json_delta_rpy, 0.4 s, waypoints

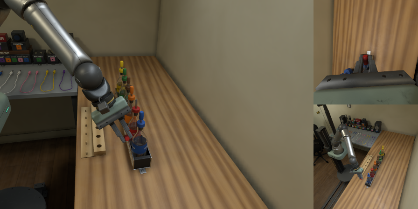R 606 -296 180, 45 -26 -86, -89 -17 -41, 15. Base. Camera 516 -839 655, 27 80 -53, 96 -27 9

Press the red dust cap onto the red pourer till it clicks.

{"arm": {"position": {"x": 13.4, "y": 33.7, "z": 44.6}, "rotation": {"roll": -16.7, "pitch": -4.8, "yaw": 14.3}, "grip": 0.00}, "base": {"forward": 0.0, "left": -0.1, "turn_left": 0.0}}
